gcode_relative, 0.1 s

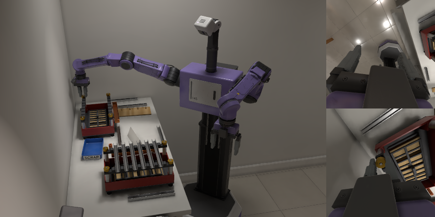R 290 -801 1035, 0 1 -100, -38 92 0, 25. L 601 301 1162, 0 0 -100, 0 -100 0, 94. Base. Camera 1759 678 1975, -76 -45 -46, -50 86 -1

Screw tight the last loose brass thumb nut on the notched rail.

T1 G91 G1 X0.0 Y0.0 Z0.0 A0.0 B0.0 C5.0 S40.2
